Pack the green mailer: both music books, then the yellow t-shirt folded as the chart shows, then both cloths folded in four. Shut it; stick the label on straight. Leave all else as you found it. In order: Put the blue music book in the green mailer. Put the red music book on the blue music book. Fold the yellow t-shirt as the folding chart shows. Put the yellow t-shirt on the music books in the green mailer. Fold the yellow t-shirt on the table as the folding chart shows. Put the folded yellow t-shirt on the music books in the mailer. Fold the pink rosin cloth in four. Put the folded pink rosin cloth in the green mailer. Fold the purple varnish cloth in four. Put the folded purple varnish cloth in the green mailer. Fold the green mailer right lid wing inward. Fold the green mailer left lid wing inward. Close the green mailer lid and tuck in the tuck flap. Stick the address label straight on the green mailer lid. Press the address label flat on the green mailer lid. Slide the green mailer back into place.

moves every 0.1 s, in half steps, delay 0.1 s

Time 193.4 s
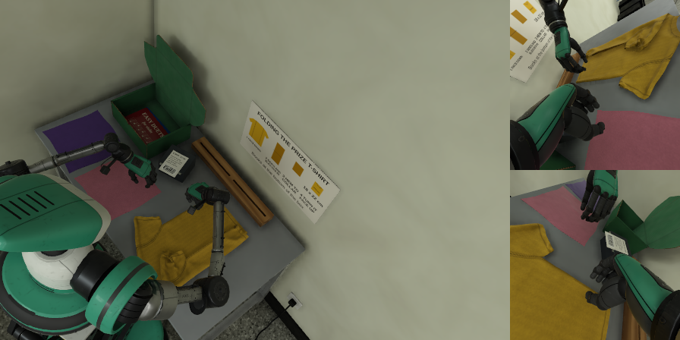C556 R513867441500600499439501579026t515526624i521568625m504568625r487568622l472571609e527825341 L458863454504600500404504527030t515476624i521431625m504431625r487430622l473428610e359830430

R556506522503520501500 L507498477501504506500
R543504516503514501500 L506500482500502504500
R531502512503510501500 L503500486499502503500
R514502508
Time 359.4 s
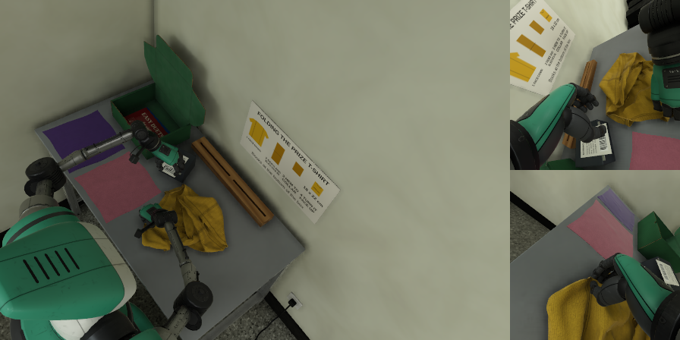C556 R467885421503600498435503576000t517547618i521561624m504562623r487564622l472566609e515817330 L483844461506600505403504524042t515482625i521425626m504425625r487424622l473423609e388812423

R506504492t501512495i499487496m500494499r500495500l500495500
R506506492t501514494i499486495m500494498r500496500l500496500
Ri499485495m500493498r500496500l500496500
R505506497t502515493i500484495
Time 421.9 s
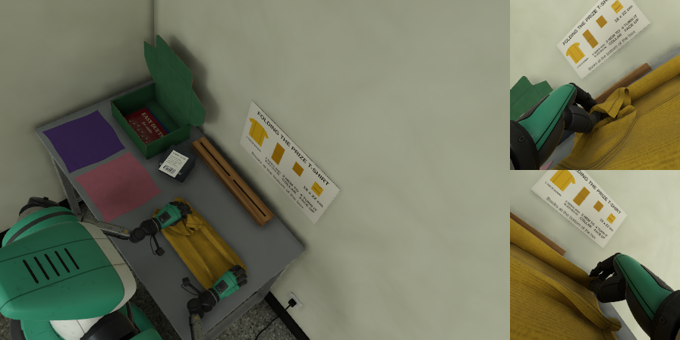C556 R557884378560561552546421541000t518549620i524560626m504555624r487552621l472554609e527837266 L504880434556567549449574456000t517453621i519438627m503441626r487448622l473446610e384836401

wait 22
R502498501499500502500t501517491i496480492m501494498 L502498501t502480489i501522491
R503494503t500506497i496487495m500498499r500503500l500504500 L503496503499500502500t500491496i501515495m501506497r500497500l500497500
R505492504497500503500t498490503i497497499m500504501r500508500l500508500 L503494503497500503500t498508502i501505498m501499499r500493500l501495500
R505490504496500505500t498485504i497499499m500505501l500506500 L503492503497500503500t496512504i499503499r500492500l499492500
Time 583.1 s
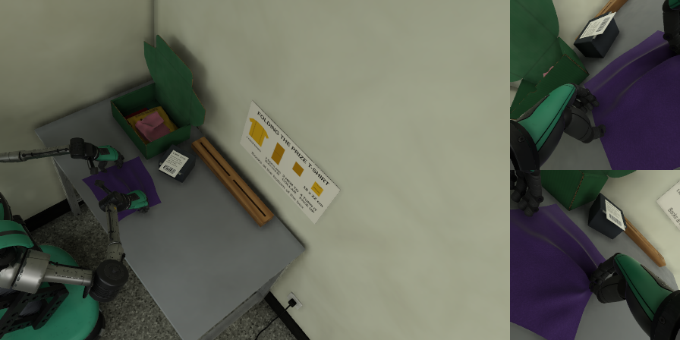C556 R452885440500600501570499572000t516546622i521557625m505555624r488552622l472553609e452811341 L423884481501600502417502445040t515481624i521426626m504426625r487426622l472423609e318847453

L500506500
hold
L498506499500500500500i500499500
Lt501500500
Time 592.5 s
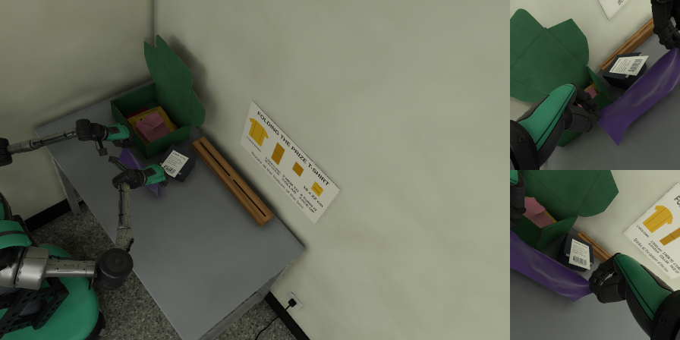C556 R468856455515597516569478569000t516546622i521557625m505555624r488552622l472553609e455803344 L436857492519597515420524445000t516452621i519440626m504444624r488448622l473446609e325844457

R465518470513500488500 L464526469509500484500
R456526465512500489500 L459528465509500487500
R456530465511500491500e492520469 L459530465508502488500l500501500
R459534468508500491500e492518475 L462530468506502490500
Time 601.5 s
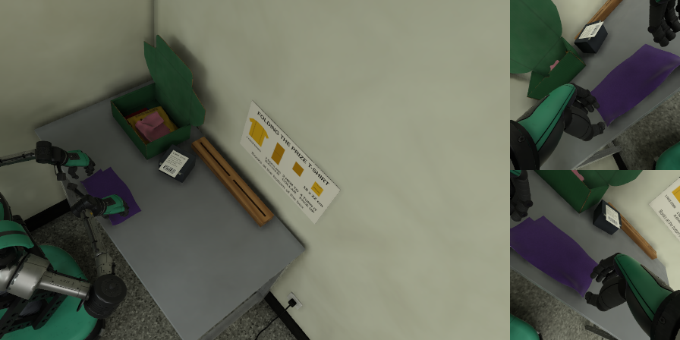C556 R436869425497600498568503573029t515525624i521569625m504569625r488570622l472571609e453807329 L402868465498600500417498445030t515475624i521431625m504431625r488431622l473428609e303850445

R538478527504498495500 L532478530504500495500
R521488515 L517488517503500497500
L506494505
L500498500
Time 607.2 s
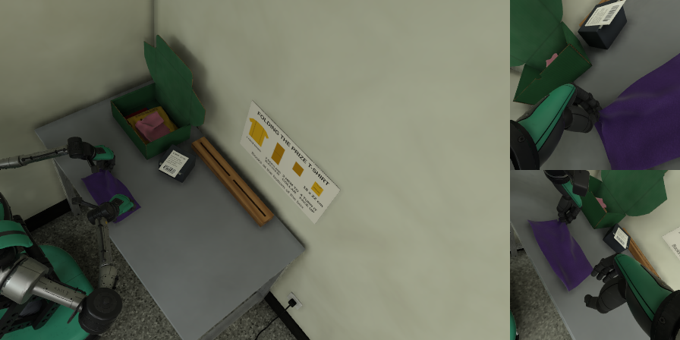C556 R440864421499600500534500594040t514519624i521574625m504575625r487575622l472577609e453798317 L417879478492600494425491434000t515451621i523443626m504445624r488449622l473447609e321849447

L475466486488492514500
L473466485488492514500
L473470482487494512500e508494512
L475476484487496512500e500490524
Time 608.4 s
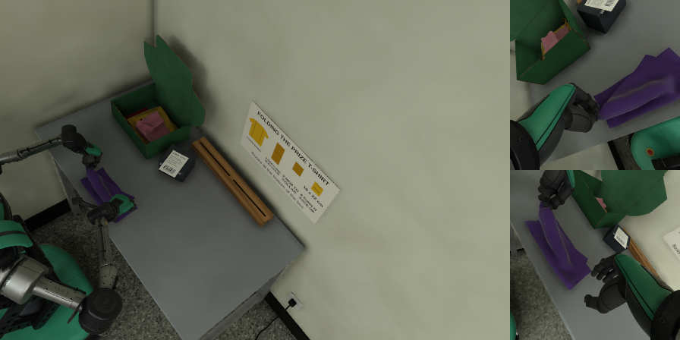C556 R440864421499600500534500594040t514519624i521574625m504575625r487575622l472577609e453798317 L404867470477594476435467432000t513451620i519442626m504445624r488450622l473448609e322848451

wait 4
R501504514t501501500m500499500r500498500l500498500
R505508531499502502500t501506500i500497500m500498500r500497500l500497500
R509512547t500502500i500498500m500497500l500498500
R512516557500504500500t500504500i500498500r500497500l500497500
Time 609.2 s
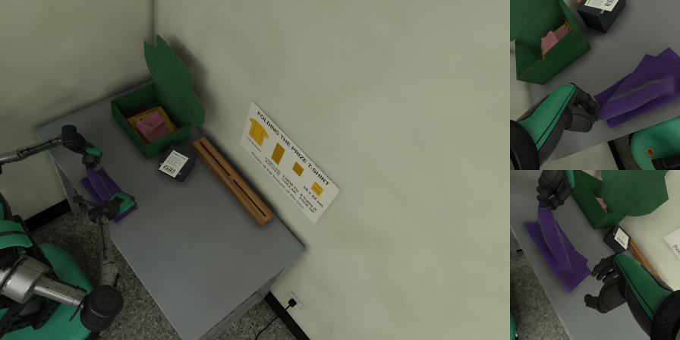C556 R440865425498600499535501594036t515522624i521573625m504573625r488573622l472575609e454800322 L404867470477594476435467432000t513451620i519442626m504445624r488450622l473448609e323848451

R513518561498504499500t501512498i499494499m500496499 L500500500m501508497
R512520563497504500500t500499500i500499500m500499500r500497500l500497500
R512524566499504502500t500504499i500497499m500497499
R509530566500506500500t499497501i500500501m500498500r500498500l500498500 Li500521491
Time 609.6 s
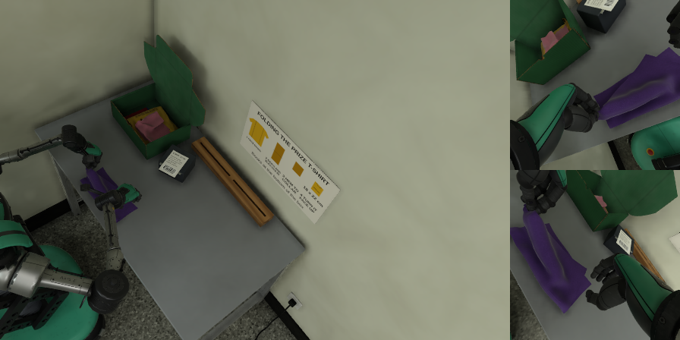C556 R443870440497600498537503593028t515527624i521569625m504570625r488569622l472572609e455804336 L404867470477594476435467432000t513451620i519443626m504445625r488450622l473448609e323848451

R509534563500508500500t500501500m500499500 L500500500
R507538559498508499500t500506499i500497500m500499500 Lm501508496r500501500
R506540542t500499500i500499499m500501500l500499500 Li494519492l500501500
R503538524t500504500i500497499m500499500e491514529 Lt504478488i493517493
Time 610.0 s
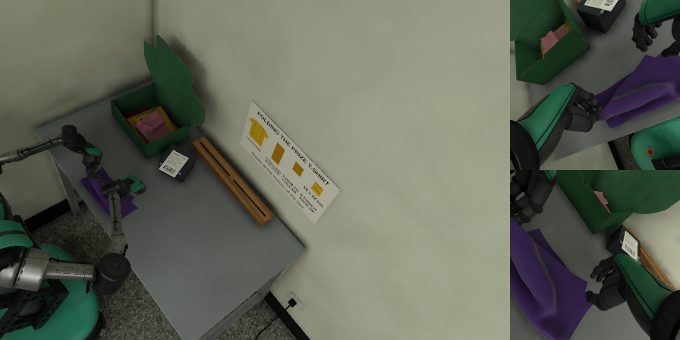C556 R445877451497600496541505591023t515530623i521567625m504569625r488568622l472571609e452810349 L404867470477594476435467432000t515451621i527446625m504445625r488450622l473448609e323848451

R501534508t500496501i500500501e494510513
R500530503t500501500i500500501m500499500 Li493517492m500509496
R499524502t500497501 Li493518492
R500518500
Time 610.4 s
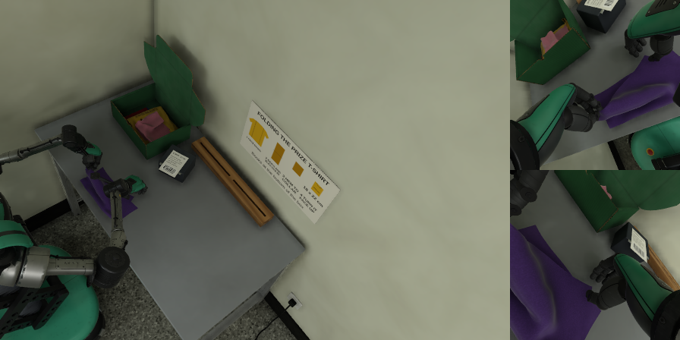C556 R445884453498600497542504591024t515529624i521567626m504568625r488568622l472570609e451812351 L404867470477594476435467432000t515451621i526446626m504445625r488451622l473449609e323848451

hold
Rt500499500 Lt504478488r500501500
R498502499
hold
Ll500501500
Rt500498500i500501500
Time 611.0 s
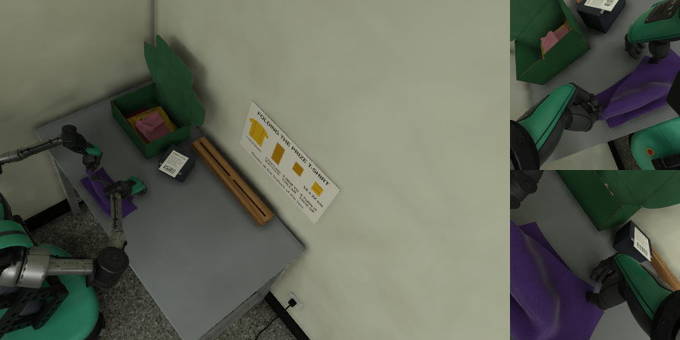C556 R445885453498600497542504591026t515526624i521566625m504568625r488568622l472570609e450812351 L404867470477594476435467432000t515451621i528446626m503445625r488451622l473450609e323848451

hold
R500504500
hold
R500504497t500500501i500501500r500496500l500497500
R498504496t500505499i500497499m500499500r500494500l500494500
R498504493t501513496i500493498m500497499
R497504492t502524492i500487496m500494498r500497500
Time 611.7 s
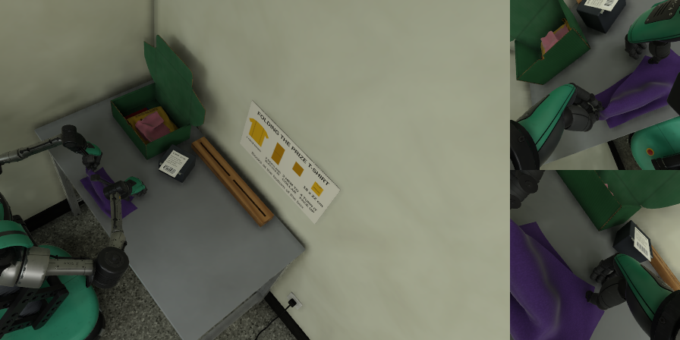C556 R444886452498600497542504591020t515531623i521564624m504567625r488563622l472565609e450812351 L404867470477594476435467432000t515451621i528446626m503445625r488451622l473450609e323848451

R498504493m500494498
R497502495t499492503i500503502m500499501r500498500l500498500
R497500495t499488506i500504503m500499502r500495500l500495500
Rt499490505m500499502
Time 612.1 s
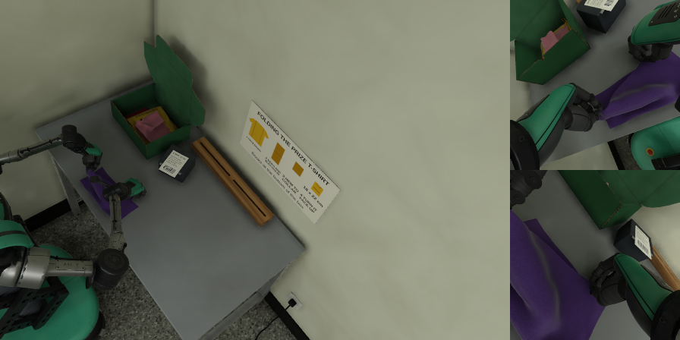C556 R444886451498600497542504591009t515537623i521560625m504562625r488559622l472561609e451813349 L404867470477594476435467432000t515451621i528446626m503445625r488451622l473450609e323848451

R498504496t500498502i500499501m500497501r500494500l500494500
Rt500501501i500497500m500495500r500494500l500494500
Rt500502501i500496500m500495500r500494500l500494500
Rt500502501i500496500m500495500r500494500l501494500
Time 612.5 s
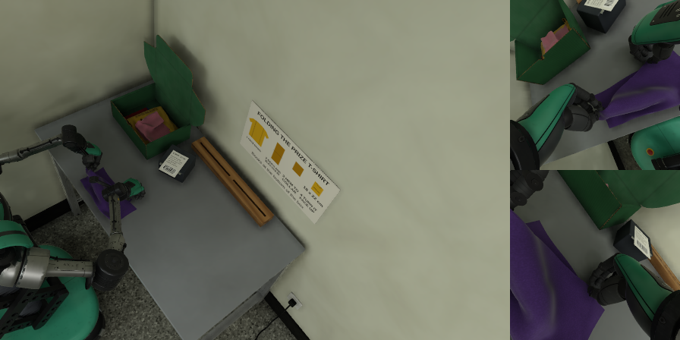C556 R444885451498600497542504591003t515539624i521557625m504557625r487552622l472554609e451812349 L404867470477594476435467432000t515451621i528446626m503445625r488451622l473450609e323848451

Rt500503500i500496500m500495500r500494499l501494500
R500506500t500504500i500496500m500495500
Rt500505500i500496500m500495500
Ri500496500m500495500r500499500
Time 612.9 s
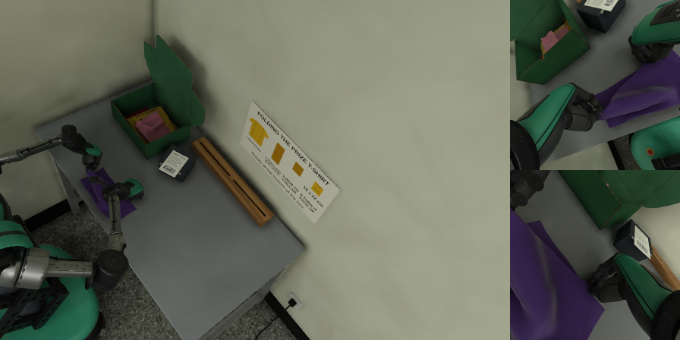C556 R444885451498600497542504591000t514541625i521553625m504552625r487547621l473549610e451812349 L404867469477594476435467432000t515451621i528446626m503445625r488451622l473450609e323848451

R501506498t501505500i500495500m500495500
R501506498t501506500i500494499
Rt501509497m500497499
Rt503524490i498486494m501492496
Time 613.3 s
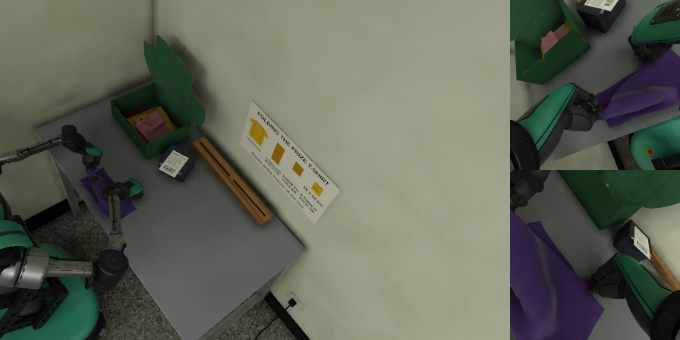C556 R444885451498600497542504591000t515542626i522551626m504549626r487547621l473549609e451812349 L404867470477594476435467432000t515451621i528446626m503445625r488451622l473450609e323848451

Rt504536482i497480491m501489494
Rt505537481i498479490
R501504498499502502500t505535482
R500498497
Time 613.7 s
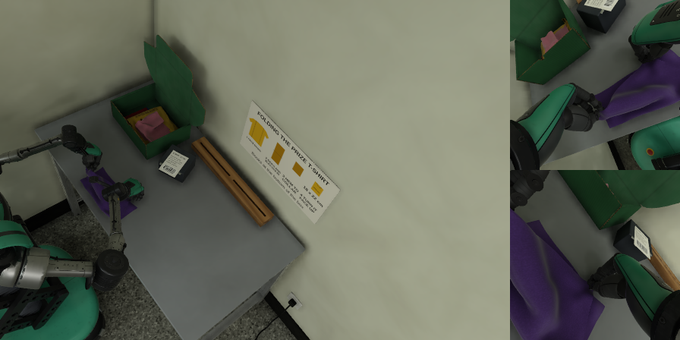C556 R444885451497600497542504591000t515547624i522552626m506547625r487547621l473549609e451812349 L404867469477594476435467432000t515451621i528446626m503445625r488451622l473450609e323848451

R498492496496502502500
R498484493495504503500
R498480493493506505500
R498478487492508503500
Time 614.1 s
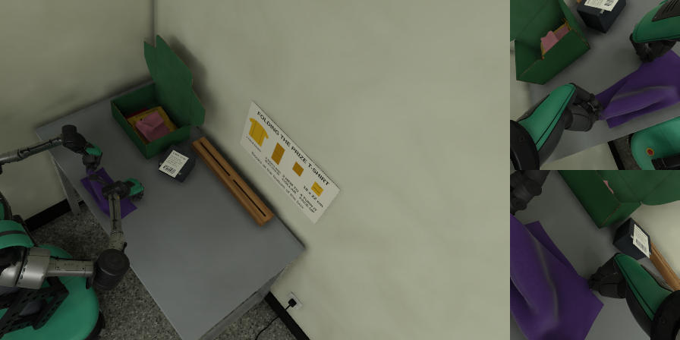C556 R443883449495600493544508589000t515547624i522552626m506547625r487547621l473549609e451811349 L404867470477594476435467432000t515451621i528446626m503445625r488451622l473450609e323848451

R499478486492508503500
R499480486492508503500
R501486490495506503500t500496500i499498499m498503500r500504500l500504500
R500492494
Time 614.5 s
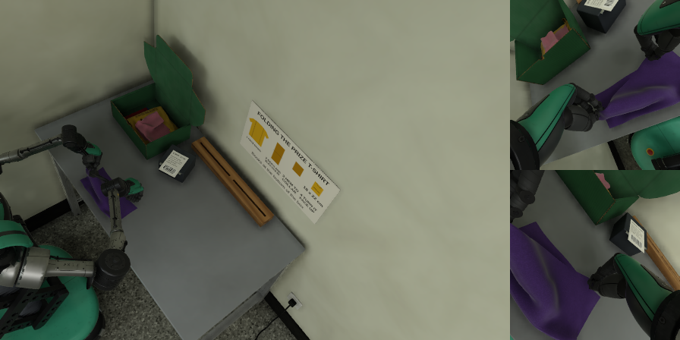C556 R443879447492599489549514586000t515546624i521553626m506547625r487548621l473549609e452809349 L404867470477594476435467432000t515451621i528446626m503445625r488451622l473450609e323848451

Rm498503500
R500498500499500502500t500507497i500493498m499500500
R500500500
Rt500502499i500497499m500501500
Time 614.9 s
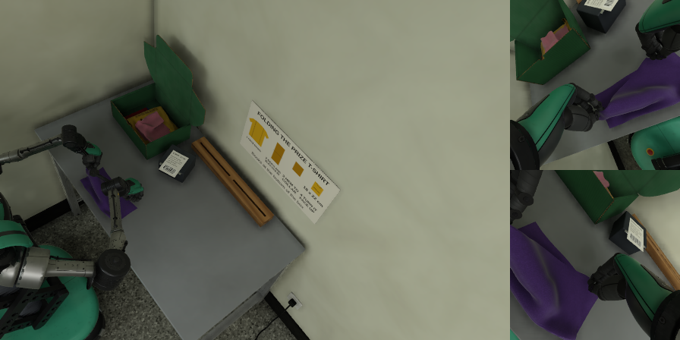C556 R443879446492599488549515586000t515544624i522552626m504549625r487551621l473553609e452809349 L404867470477594476435467432000t515451621i528446626m503445625r488451622l473450609e323848451

Rt500500499
Ri500499499
Rt500503499
Rt501505499i500500499
Rm500499500
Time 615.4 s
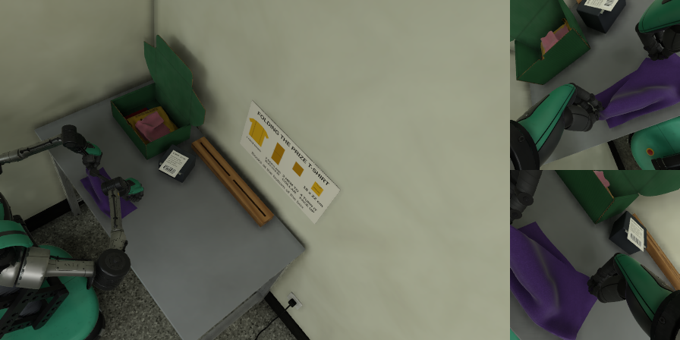C556 R443879446491599488549515586000t514541624i521549625m504550625r487551621l473553609e452809349 L404867470477594476435467432000t515451621i528446626m503445625r488451622l473450609e323848451

Rt501504499i500501500
Rt501503499
Rt501502499i500502500
hold
hold
Rt501504499
Ri501501500
hold
Ri500502500
Rt501503499
hold
hold
Ri501502500
hold
hold
Rt500503499
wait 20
R500500500m500501500
R501502498497498500500t501501499i501505501r500501500l500501500
R503504497495496503500t500494500i501510502m500508501r500507500l499507500
R503506497493496505500t500497500i501506501m500503500r500503500l500503500
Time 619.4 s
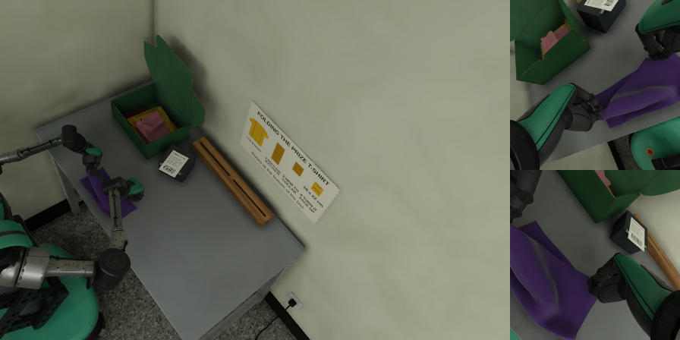C556 R443879446491599486548517586000t514540624i522551626m504552625r487553621l473554609e452809349 L404867470477594476435467432000t515451621i528446626m503445625r488451622l473450609e323848451

R501506498493496505500t500493500i500509501m500508500r500507500l499507500
R503508497492494503500t501499500i500508501m500502500r500502500l500502500
R503508497493494502500t501494500i499506499m500507500r500507500l500506500
R503508497495496503500t501499500i500505499m500501500r500501500l500501500
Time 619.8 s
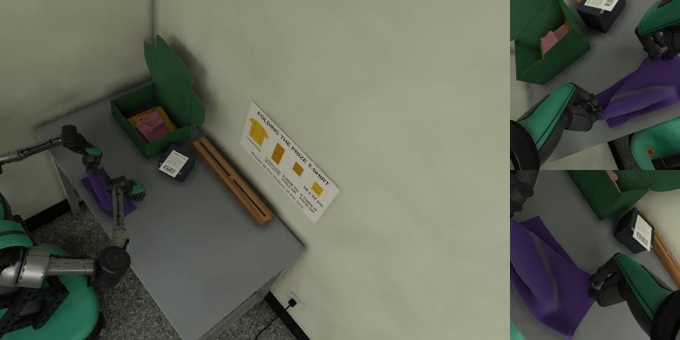C556 R444881445489597480544523587009t514533624i521556627m504559626r487560621l472561610e452809351 L404867470477594476435467432000t515451621i528446626m503445625r488451622l473450609e323848451

R500508500495496503500t501494500i500508498m500506499r500506500l500506500
R500510500496496502500t500491501i500513500m500509500r500509500l501508500
R502510501497496500500t500492501m500509500
R502510501499498502500t500495500r500506500l500506500
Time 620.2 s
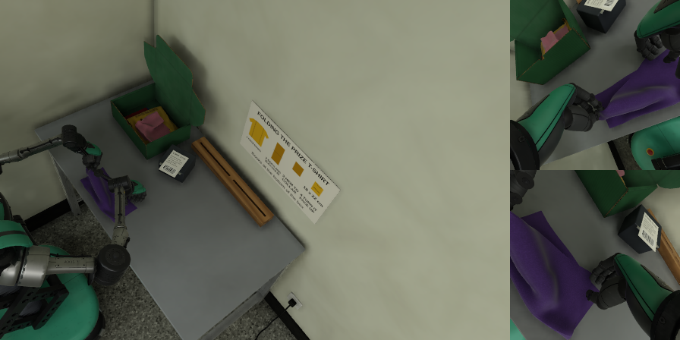C556 R444883445488597477541526587026t514526625i521568626m504567625r487568621l473568610e452809352 L404867470477594476435467432000t515451621i528446626m503445625r488451622l473450609e323848451

R502506501499498502500
R500502500
Ri500500499
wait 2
R500502500
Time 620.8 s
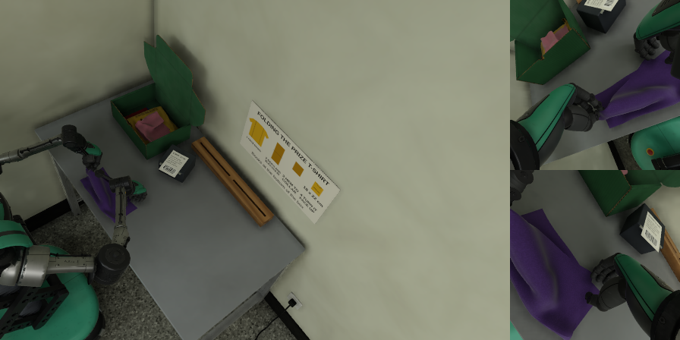C556 R444884445488596476540527588029t515525624i521569625m504569625r487570621l472571610e451810353 L404867470477594476435467432000t515451621i528446626m503445625r488451622l473450609e323848451

R500506500
R498506499
R500500500i500501501
hold
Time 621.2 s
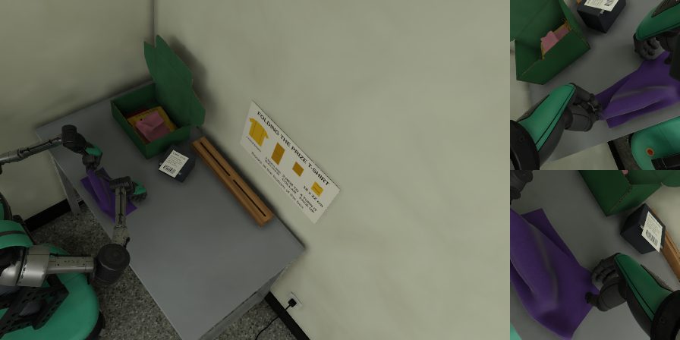C556 R444884445488596477540526588029t515525624i521568625m504569625r487570621l472571610e451810353 L404867470477594476435467432000t515451621i528446626m503445625r488451622l473450609e323848451

R500500500
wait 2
Ri500502501
hold
R503500497500504500500i499503500 L503500503500502500500
R508502497500508500500 L507502504500504500500
R515502495500512500500 L510504506500508500500
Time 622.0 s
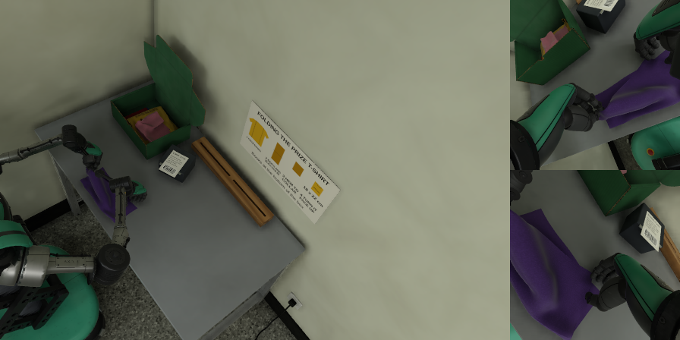C556 R445884445487597477543526587029t515525624i520569625m504569625r487570621l472571610e451810352 L405867470476594476434467432000t515451621i528446626m503445625r488451622l473450609e323848451

R521502494500514500500 L513506506500510500500
R522502493498516499500i500502501 L516508509500510500500
R521502491498516499500i501502501 L518508510500510500500
R518502489500516500500 L519510511500510500500
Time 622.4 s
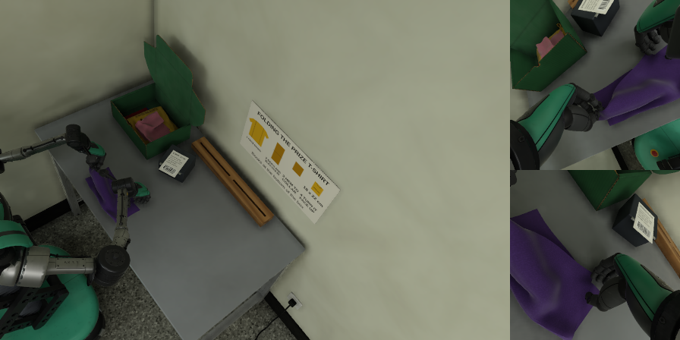C556 R449884444485597479553526581029t515525624i521569625m504569625r487570621l472571610e451810352 L408869472474594478429466438000t515451621i528446626m503445625r488451622l473450609e325846453

R518502489499518502500 L519512511500510500500
R515502489499516502500 L518512510500508500500
R515502489498514499500i500503500 L518510510501508498500
R513502488498512499500 L515512507501506498500
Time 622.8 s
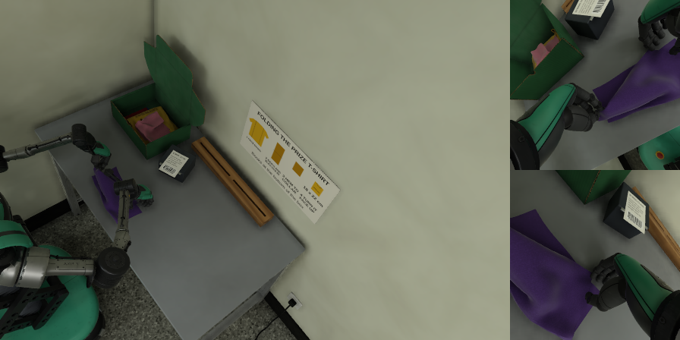C556 R452884442483596480560526575029t515525624i521569625m504569625r487570621l472571610e452810350 L412871474473594480426466442000t515450621i528446626m503445625r488451622l473450609e328845454

R510502488500510500500 L513512509500506500500
R509502489500508500500 L512510508500506500500
R508502491500508500500 L510508506
hold
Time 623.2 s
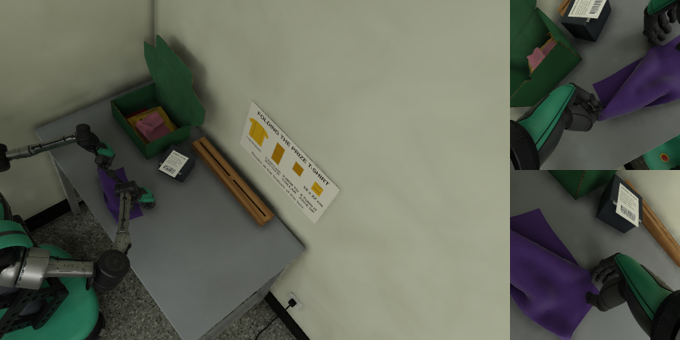C556 R454884440482597482565526571030t515525624i521570625m504569625r487570621l472571610e452810348 L414874476472594481424466445000t515450621i528446626m503445625r488451622l473450609e329845455

hold
Ri499502501 L500500500
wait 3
R501504498
R501500498t500497500i500505500m500503500r500502500l500503500
R501494496 L500498500
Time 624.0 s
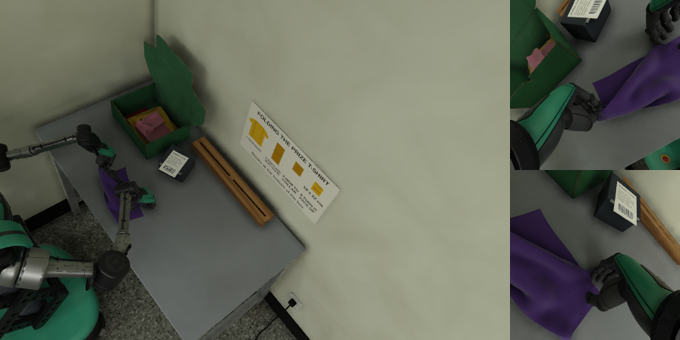C556 R454884440481597482566526571030t515524624i521570626m504570625r487570621l472572610e452810348 L414874476473594481424467445000t515450621i528446626m503445625r488451622l473450609e329845455

R501484493500502500500t500496500i500507500m500504500r500503500l500504500 L500496500500502500500
R501474493501502498500t500497500m500503500r500503500l500503500 L500494500
R502468488501504498500t501496500m500504500r500504500l500504500 L500490500498500499500
R507464480506504500500t501496500i500501500m500504500r500505500l500504500 L503478497498498496500
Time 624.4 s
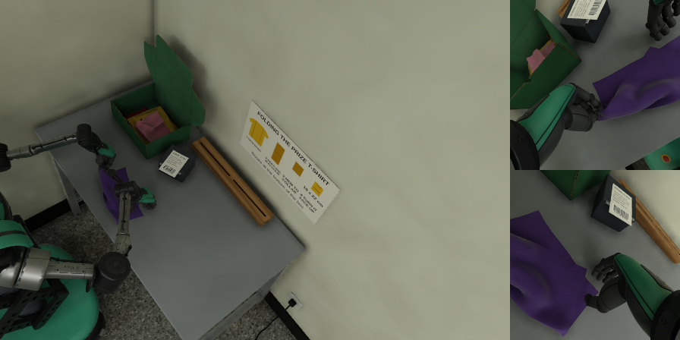C556 R454880438482597483567525570040t515520624i521576626m504574625r487574621l472577610e453809345 L415873476473594481423467445000t515450621i528446626m503445625r488451622l473450609e329844455

R516460466510504503500t500496500i500501500 L505462494498496490500
R523458454518504507500t500495500i500503500m500504500r500505500l500504500e508472426 L509442489497494485500
R529456448521506510500t500497500r500503500 L512430486494494482500
R530454452521506510500t500495500i500505500m500505500r500505500l500505500 L512426486493494481500e500492518
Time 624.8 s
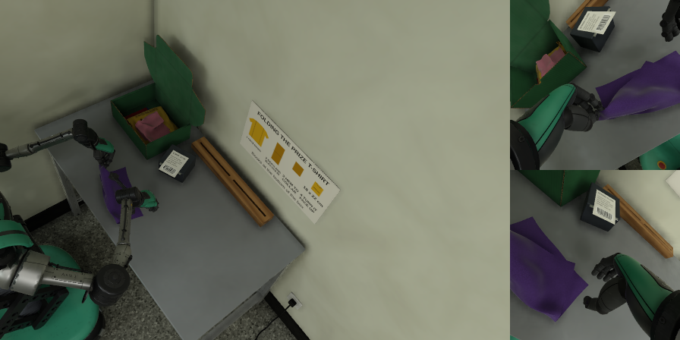C556 R460870429477597496569519570050t515514624i521579626m504579625r487580621l472582610e454804331 L417860473485596477422474443000t515450621i528446626m503445625r488451622l473450609e330844454

R527456460518506510500t500497500i500503500m500503500r500502500l500503499 L513428488493494481500e499490523
R524456465518506510500t500495500i500505500m500505500r500504500l500504499 L513430490493492481500
R523456470516506509500t500497500i500502500m500502500 L516430490492494482500
R522458471516504509500t500495500i500504500m500504500r500505500l501502501 L515432489492494482500e510486519
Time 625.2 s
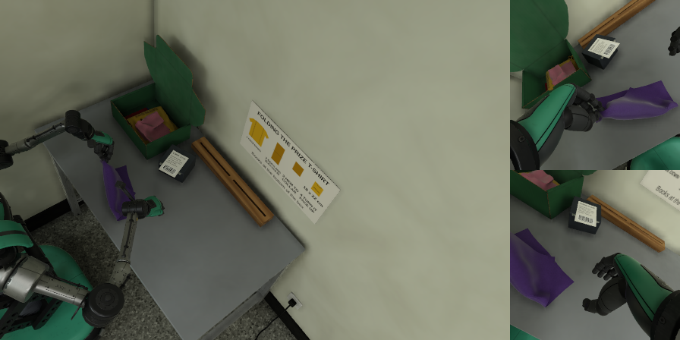C556 R464861423471595509571515569059t515510624i521584626m504584625r487584621l472586609e453799318 L420846471499596472422482441000t515450621i528446626m503445625r488451622l473450609e332843457

R519460474516504509500t500497500r500503500l500503500 L516430487492494482500e509484523
R517462480515506507500t500496500i500505500m500505500r500504500l501501500 L516434490493494484500
R513464485513506506500i500503500m500503500l500502499 L516436490493496484500
R510470488512504505500t500497500i500503500m500503500r500503500l499505498 L514440493492496485500e514486515
